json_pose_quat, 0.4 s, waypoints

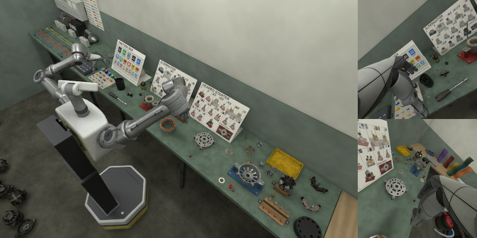R 536 -310 236, -4 -1 -100, 0 -100 1, 17, tips 16 28 122, 18 74 123, 7 47 81, -11 44 72. L 432 458 305, 0 0 -100, -100 0 0, 104, tips 9 10 133, 25 -112 135, 6 -113 135, -11 -113 131. Base. Camera -161 -883 1254, 50 43 -76, 67 -74 2
{"right": {"position": [0.536, -0.310, 0.236], "rotation": [0.006, 1.000, 0.000, -0.020], "gripper": 0.017, "thumb": [0.016, 0.028, 0.122], "index": [0.018, 0.074, 0.123], "middle": [0.007, 0.047, 0.081], "ring": [-0.011, 0.044, 0.072]}, "left": {"position": [0.432, 0.458, 0.305], "rotation": [0.001, -0.707, 0.707, -0.002], "gripper": 0.104, "thumb": [0.009, 0.010, 0.133], "index": [0.025, -0.112, 0.135], "middle": [0.006, -0.113, 0.135], "ring": [-0.011, -0.113, 0.131]}, "base": [0.000, 0.000, 0.000]}

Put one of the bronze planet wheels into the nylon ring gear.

{"right": {"position": [0.536, -0.310, 0.237], "rotation": [0.007, 1.000, -0.001, -0.021], "thumb": [0.016, 0.027, 0.122], "index": [0.017, 0.074, 0.123], "middle": [0.007, 0.047, 0.080], "ring": [-0.011, 0.044, 0.071]}, "left": {"rotation": [-0.001, -0.707, 0.707, 0.000]}, "base": [0.007, -0.122, -0.001]}
